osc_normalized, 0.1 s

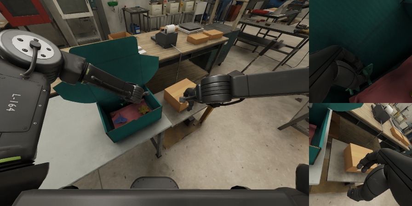R 430 -150 212, 0 -1 -100, 100 0 0, 45, tips 13 10 104, 20 68 105, 5 68 105, -8 34 56, -18 33 50. L 550 166 102, 10 19 -98, -79 -58 -19, 0, tips 14 -34 103, 20 -44 105, 7 -43 104, -9 -36 47, -18 -35 43. Base. Head 0 50. Camera 131 0 577, 64 0 -77, 0 -100 0

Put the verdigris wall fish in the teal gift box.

[0.000, 0.000, 0.000, 0.000, 0.000, 0.000, -0.12, 0.000, 0.000, 0.000, 0.000, 0.000, 0.000, 0.000, 0.000, 0.000, 0.000, 0.000, 0.000, 0.000, 0.000, 0.000, 0.005, -0.004, -0.035, 0.010, -0.017, 0.003, 0.99, 0.000, 0.000, 0.000, 0.000, 0.000, 0.000, 0.000, 0.000, 0.000, 0.000, 0.000, 0.000, 0.000, 0.000, 0.000, 0.000, 0.000, 0.000, 0.000, 0.000]
